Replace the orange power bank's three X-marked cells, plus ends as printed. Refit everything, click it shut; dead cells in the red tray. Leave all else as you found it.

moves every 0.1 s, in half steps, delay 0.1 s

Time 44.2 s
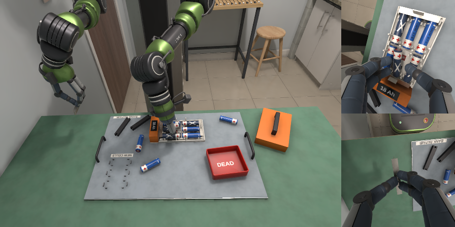C544 R415606378509600500600491498000t500492645i512506646m488507646e421552464 L494628368512594533524530408023t500521646i512480647m488480647e522549440

L506534515506498511500t500499500i500501500m500501500
L504532515i500501500
L502522510
L501510506500500502500
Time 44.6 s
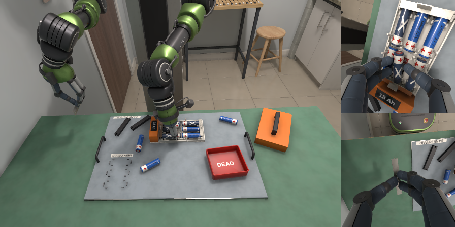C544 R415606378509600500600491498000t500492645i512506646m488507646e421552464 L495633370508593536523533409018t500517645i512482646m488482647e523550440

hold
hold
Lt500504501
Lt500503501i500504500m500504500
Lm500505500
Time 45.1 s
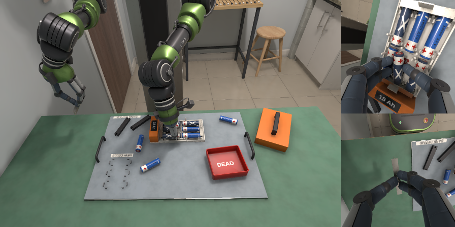C544 R415606378509600500600491498000t500492645i512506646m488507646e422552464 L495634370507593536523533409017t500516644i512482646m488482647e523550441

Lt500503501i500505500m500505500
Li500499500m500505500
Lt500499500i500502499m500502499
Lt500493498i500507497m500506497
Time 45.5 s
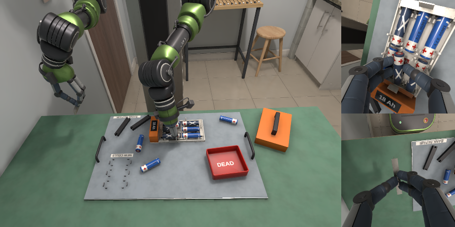C544 R415606378509600500600491498000t500492645i512506646m488507646e422552464 L495634370507593536523533409015t500517644i512484647m488486647e523550441

Lt500488496i500511496m500510496
Lt500488495i500511496m500511496
Li500512496m500511496
hold
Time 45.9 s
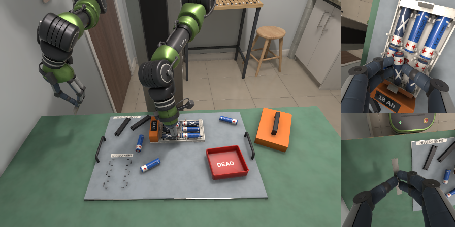C544 R415606378509600500600491498000t500492645i512506646m488507646e421552464 L495634370507593536523534409012t500514644i512485646m488486646e523550441

hold
L502498502501500492500
L502494502504500484500
L504492503505500481500
L504490503503500482500t500493498i500507498m500508498
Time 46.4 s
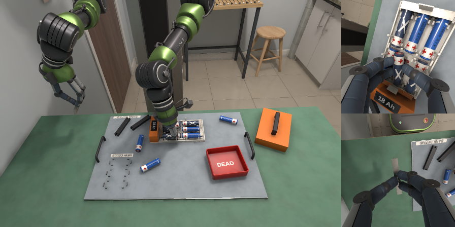C544 R415606378509600500600491498000t500492645i512506646m488507646e421552464 L495633371514592538525534409012t500515644i512486646m488487646e521549438

L504486503
L502480502m500507497
L502472502500500498500
L504464501500498500500
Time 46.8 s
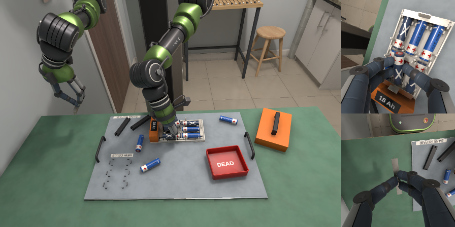C544 R415606378509600500600491498000t500492645i512506646m488507646e421552464 L496631371518591538527533409012t500516644i512486646m488487647e521549438

L511464492496490499500
L521470481490478499500
L537480467482460497500
L553486453476442498500
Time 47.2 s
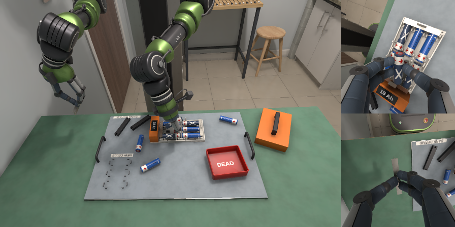C544 R415606378509600500600491498000t500492645i512506646m488507646e421552464 L498625368515592536535529411012t500515644i512486646m488487646e522549439

L568492439472426500500
L577496429469416501500t500490496i500509497m500508497
L582498423471410504500t500489496m500509497
L584498424474406508500t500487495i500511496m500510497
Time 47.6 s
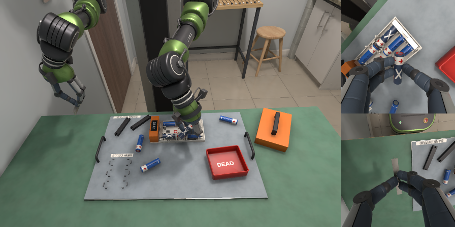C544 R415606378509600500600491498000t500492645i512506646m488507646e421552464 L511624355499598522576515437012t500515644i512486646m488487646e524548435

L582498425478406513500
L580498427483408516500m500511496
L573498434487418516500i500512496
L563498443492428515500
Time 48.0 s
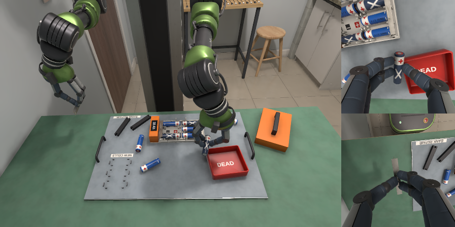C544 R415606378509600500600491498000t500492645i512506646m488507646e421552464 L525624341482598505597519485011t500515644i512486647m488487647e528545425

L547498458494446513500
L532496472497464510500t500492497i500508497m500507497
L518498487499480506500
hold
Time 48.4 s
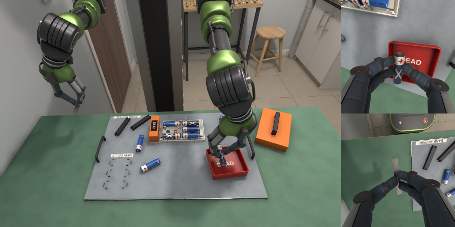C544 R415606378509600500600491498000t500492645i512506646m488507646e421552464 L532624335475597497596526511012t500515644i512486647m488487647e531543418

hold
hold
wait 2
L495508503500502500500
Rt500504499i500494497m500494497 L493520503500504500500
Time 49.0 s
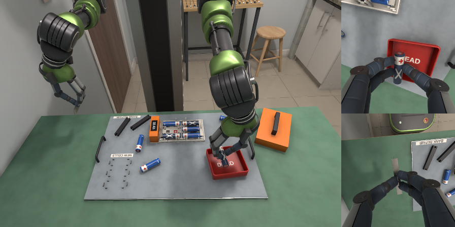C544 R415606378509600500600491498000t500492645i512506646m488507646e421552464 L532624335474597497596526512012t500515644i512486647m488487647e531542418

L493536503
Rt500506498i500493497m500493497 L496544501498504500500
L498542502
L500534502t500490496i500509496m500508497
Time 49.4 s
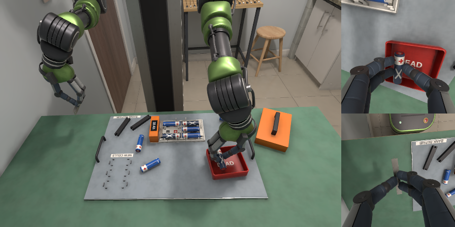C544 R415606378509600500600491498000t500492645i512506646m488506646e421552464 L531631335474597497596526510012t500515644i512486647m488487647e531541415

L502520502500500500500t500491497i500508497m500507498
hold
Lm500507497
L499498504m500508497
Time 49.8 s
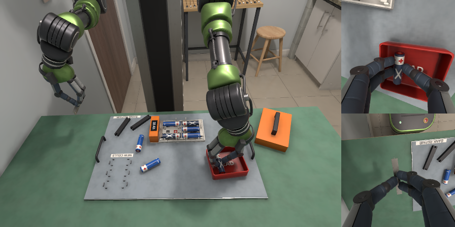C544 R415606378509600500600491498000t500492645i512506646m488506646e421552464 L531635335474597497596526510012t500515644i512486647m488487647e531540413

hold
Lt500493498i500506498m500506498
Lt500498499i500502499m500502499
Lt500501500i500499500m500499500
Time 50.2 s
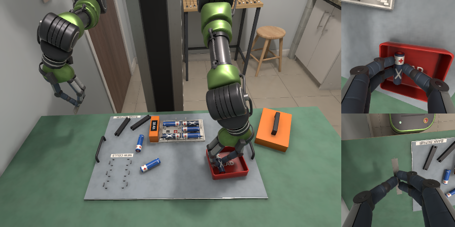C544 R415606378509600500600491498000t500492645i512506646m488506646e421552464 L531635335474597497596526510012t500515645i512486647m488487647e531540413

Lt500502500i500498500m500498500
Lt500502500i500498500m500498500
Li500498500m500498500
L500496502
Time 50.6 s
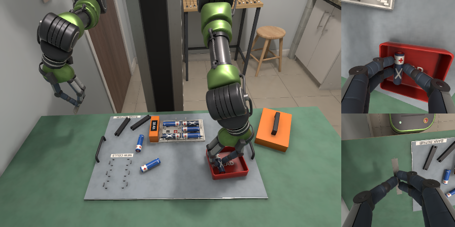C544 R415606378509600500600491498000t500492645i512506646m488506646e421552464 L531635335474597497596526510016t500518645i512484647m488485647e531540413

L500482502t500499500
L500466502t500499500i500498500m500498500
L495452503t500500501i500499500
L485450506
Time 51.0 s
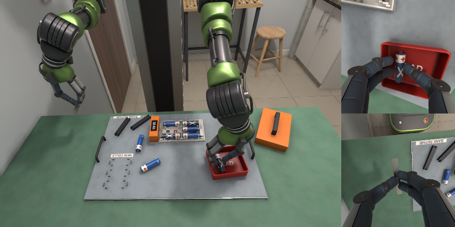C544 R415606378509600500600491498000t500492645i512506646m488506646e421552464 L531631335474597497596526510018t500517645i512482647m488483647e531542416

L459464516500504498500t500501501
L428478524500506498500t500501500
L392492534501510496500
L367496541501512496500
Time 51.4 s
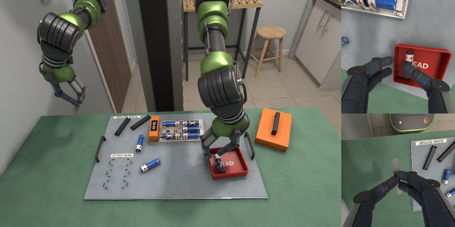C544 R415606378509600500600491498000t500492645i512506646m488506646e421552464 L523625337475597498597525507019t500519646i512482647m488482647e527544421

L351500547499512494500
L347500550499512494500
L345502550501512496500
L347502550501514496500
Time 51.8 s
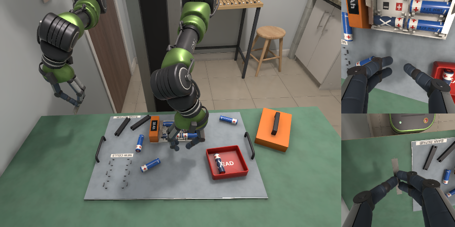C544 R415606378509600500600491498000t500492645i512506646m488506646e421552464 L496625345480598499598520500020t500519646i512482647m488482647e518544424

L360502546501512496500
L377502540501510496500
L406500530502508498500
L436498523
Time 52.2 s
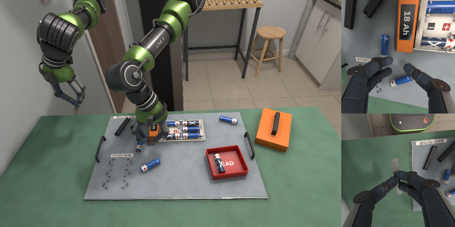C544 R415606378509600500600491498000t500492645i512506646m488506646e421552464 L474626352482598500598518494020t500519646i512482647m488482647e510542423

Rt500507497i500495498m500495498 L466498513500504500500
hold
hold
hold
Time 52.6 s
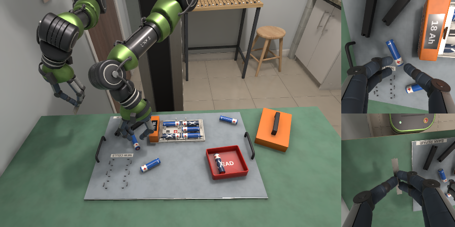C544 R415606378509600500600491498000t500492645i512506646m488506646e421552464 L465626355483599501598517491020t500519646i512482647m488482647e506540422

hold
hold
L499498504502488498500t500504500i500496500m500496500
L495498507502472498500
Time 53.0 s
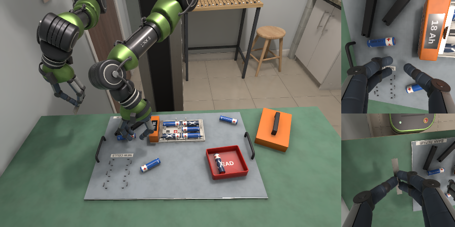C544 R415606378509600500600491498000t500492645i512506646m488506646e421552464 L466626355483599501598517491020t500519646i512482647m488482647e505540422

L490498511503450496500m500497500
L485500516503430492500
L481498517503410492500
L479498521501398492500
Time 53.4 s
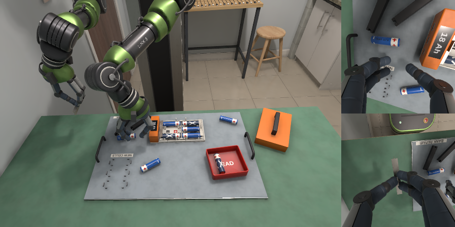C544 R415606378509600500600491498000t500492645i512506646m488506646e421552464 L463626356486599498596514524027t500523646i512478647m488479647e502537418

L478498523501390494500
L478498523499388496500
L478498523496386497500
L479498521496388501500
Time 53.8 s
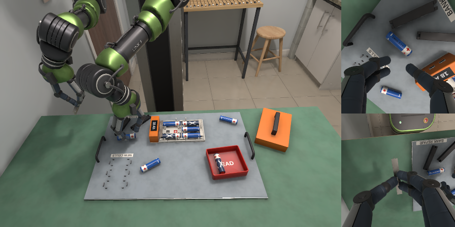C544 R414606378509600500600491498000t500492645i512506646m488506646e421552464 L459626360494599490561512579027t500523646i512478647m488479647e500535416

L481498521493396503500
L485498518493410503500
L488498514493430503500
L492498511495452503500
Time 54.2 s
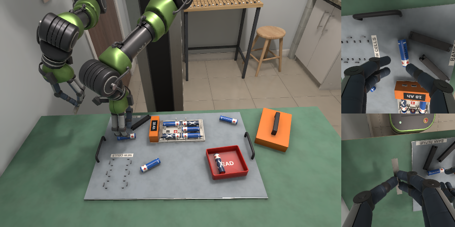C544 R415606378509600500600491498000t500492645i512506646m488506646e421552464 L456626363501599484504516599027t500523646i512478647m488479647e503538420

L497500508498474502500
hold
hold
hold
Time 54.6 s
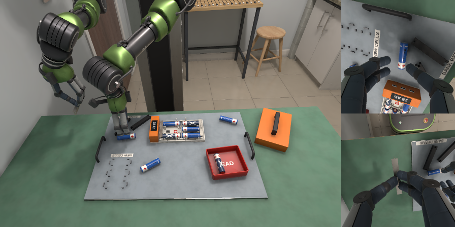C544 R415606378509600500600491498000t500492645i512506646m488506646e421552464 L455626364503599483488517598027t500523646i512478647m488479647e504539421

L501508504498500502500
L501518508
L502534510
L503544509
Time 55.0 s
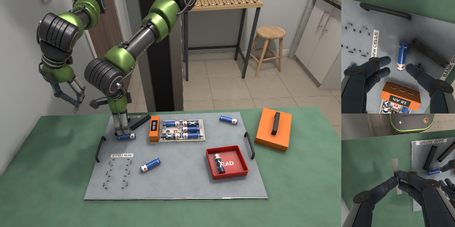C544 R415606378509600500600491498000t500492645i512506646m488506646e421552464 L455629365502598482488518598027t500523646i512478647m488479647e504540422

L501542504
L500532500500502502500
L502518500
L502508500
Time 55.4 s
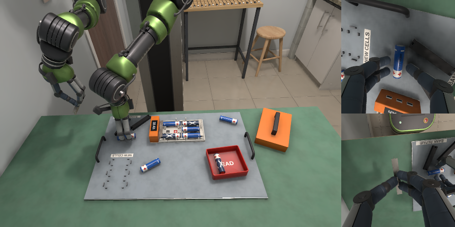C544 R414606378509600500600491498000t500492645i512506646m488506646e421552464 L455636365502598482488518598027t500523646i512478647m488479647e502537419

hold
hold
hold
Lt500496500i500505500m500505500
Lt500495500i500506500m500506500
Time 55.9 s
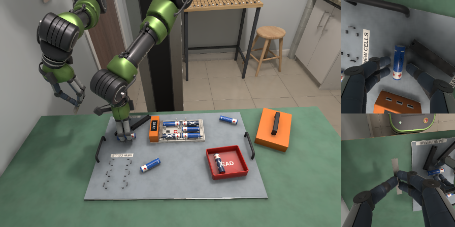C544 R415606378509600500600491498000t500492645i512506646m488506646e421552464 L455636365501598482488518598027t500523645i512478647m488479647e502537418

Lt500495500m500506500
Lt500495500i500506500m500506500
Lt500495500i500506500m500506500
Lt500499500i500506500m500503500
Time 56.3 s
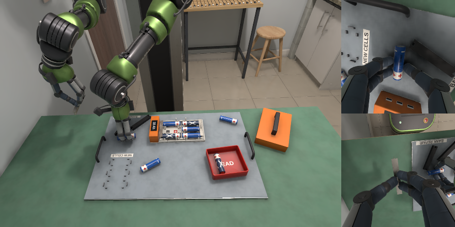C544 R415606378509600500600491498000t500492645i512506646m488506646e421552464 L455636365501598482488518598015t500517646i512485647m488485647e502537418

Lt500497499i500502499m500503499
Lt500494497i500504497m500505497
Lt500490496i500506497m500507497
hold
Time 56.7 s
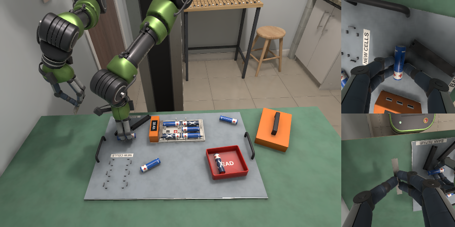C544 R415606378509600500600491498000t500492645i512506646m488506646e421552464 L455636365501598482488518598013t500516645i512486647m488486647e502537418

Li500507498
Lm500507497
hold
hold
L502480502
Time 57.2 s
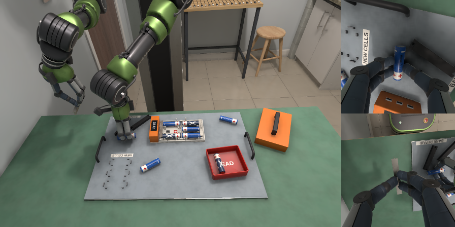C544 R415606378509600500600491498000t500492645i512506646m488506646e421552464 L455636365501598482488518598013t500516645i512486647m488486647e502537418

L504462503
L516440504498500498500
L537430508497502493500
L573432511494506489500
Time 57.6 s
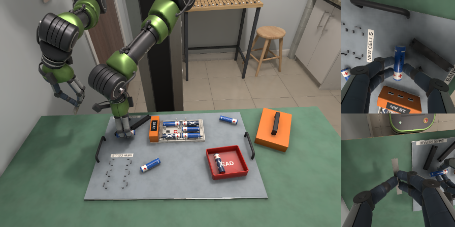C544 R414606378509600500600491498000t500492645i512506646m488506646e421552464 L456629365502598482489518598013t500516645i512486647m488486647e506541424

L605448516492510485500
L633470520485512482500
L644488524481514481500
L636504522485512480500
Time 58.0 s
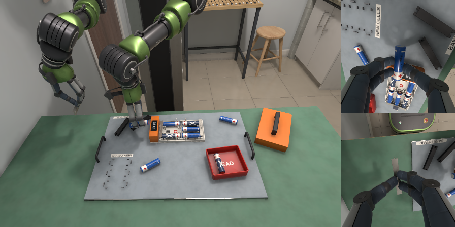C544 R415606378509600500600491498000t500492645i512506646m488506646e421552464 L475621367509596475496525597013t500516645i512486647m488486647e518548438

L614514519493510479500
L577524512503506480500
L544528507508502485500
L518520503
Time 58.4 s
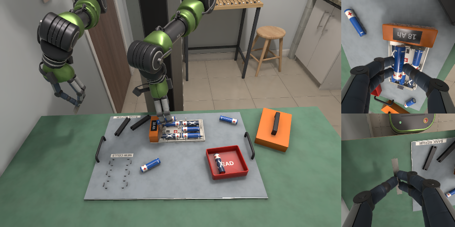C544 R415606378509600500600491498000t500492645i512506646m488506646e422552464 L493624370518594471505528596013t500516645i512486647m488486647e523550443

L506510501
hold
hold
hold
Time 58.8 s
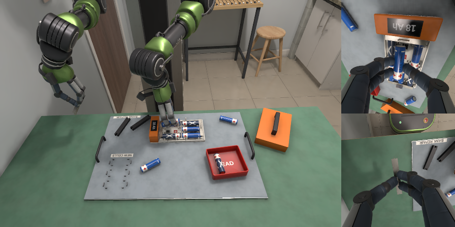C544 R415606378509600500600491498000t500492645i512506646m488506646e421552464 L495626370521594474505526596013t500516645i512486647m488486647e523550442

L504510501509498495500
L506520499517498492500
L505530497524498491500
L503532496524498491500
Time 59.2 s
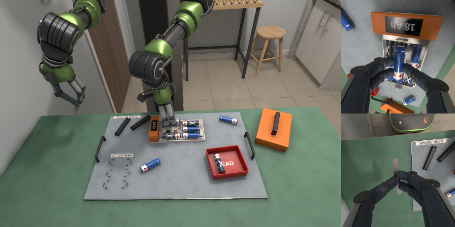C544 R415606378509600500600491498000t500492645i512506646m488506646e422552464 L495628370524595480505520598013t500516645i512486647m488486647e520548436

L502526500517498492500
L502516502
L499508504504498501500
L497504504
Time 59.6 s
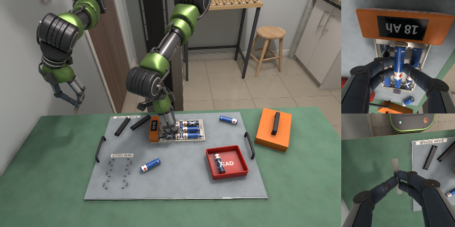C544 R415606378509600500600491498000t500492645i512506646m488506646e421552464 L496633369528595489505510599013t500516645i512486647m488486647e517546430

L496500501499500506500
L496500501499500508500
L496502501499500510500
L498502502500500512500
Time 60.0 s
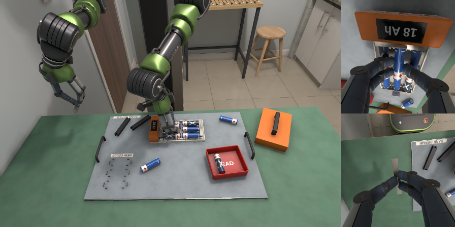C544 R415606378509600500600491498000t500492645i512506646m488506646e421552464 L495633370524596489504510599013t500516645i512486647m488486647e517546430

L498502502500500512500
L499502504500500510500
Li500508497m500507498
hold
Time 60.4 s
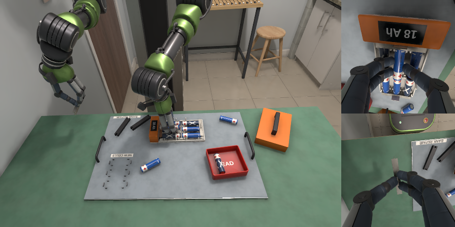C544 R415606378509600500600491498000t500492645i512506646m488506646e421552464 L494634370518598490503510599013t500515645i512486647m488486647e519547431

hold
hold
L500498502
hold
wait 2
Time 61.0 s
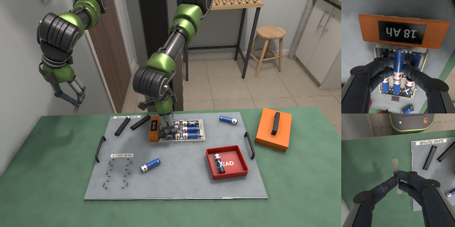C544 R415606378509600500600491498000t500492645i512506646m488506646e421552464 L494634370517598490503510599013t500515645i512486647m488486647e519547431

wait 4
Lt500494498
Lt500497499i500504499m500504499
Lt500501500i500499500m500499500
Lt500502500i500498500m500498500
Lt500502500i500498500m500498500
hold
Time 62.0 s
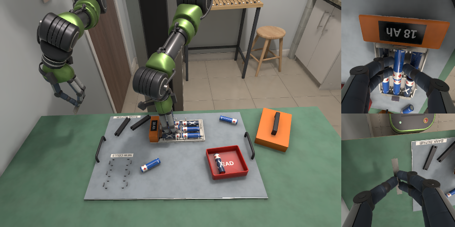C544 R415606378509600500600491498000t500492645i512506646m488506646e421552464 L494633370517598490503510599015t500516645i512485647m488484647e519547431

hold
Li500498500
L502500502t500502500
L502492502493500503500
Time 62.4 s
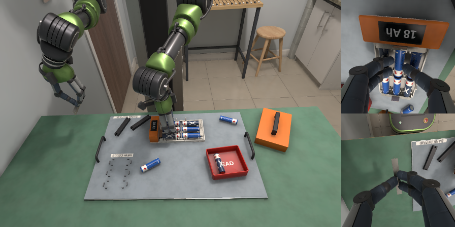C544 R415606378509600500600491498000t500492645i512506646m488506646e421552464 L494633370517598490503510599016t500516645i512484647m488483647e519547431

L501480504485502506500t500503501
L501470506478508509500t500502501m500499500
L505466507477516507500t500500501i500499500
L509468507480530501500
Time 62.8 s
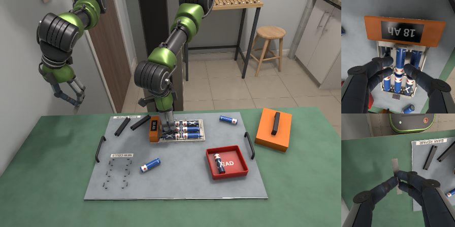C544 R415606378509600500600491498000t500492645i512506646m488506646e421552464 L494630370513597481506519598019t500519645i512483647m488483647e523549440

L515474508481550493500
L521478511486570484500
L527480512490584474500
L528482512497592465500i500501500
